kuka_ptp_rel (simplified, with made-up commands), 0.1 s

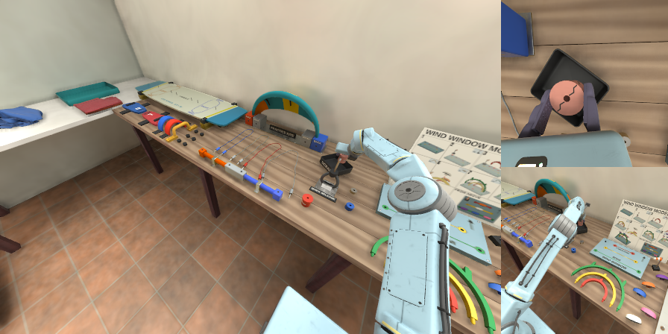R joints -4 66 41 47 -68 56 -166, 822 227 914, 51 11 -85, 19 -98 0, 45. Torso joints 468. Base. Camera 6 234 1460, 58 44 -69, 60 -80 0

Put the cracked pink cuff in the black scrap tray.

PTP_REL {A1 0.02, A2 0.17, A3 -0.07, A4 0.12, A5 -0.03, A6 -0.30, A7 0.23}
GRIP(37.4)
